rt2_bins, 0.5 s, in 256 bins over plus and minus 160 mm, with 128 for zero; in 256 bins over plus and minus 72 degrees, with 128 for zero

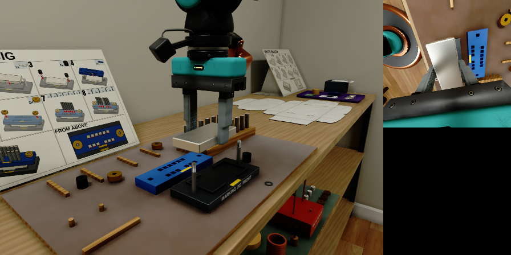R 526 -69 128, 0 1 -100, 100 2 0, 52. Camera 288 272 258, 60 -75 -28, -79 -62 -1

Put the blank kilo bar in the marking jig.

0 130 104 128 128 129 125 158
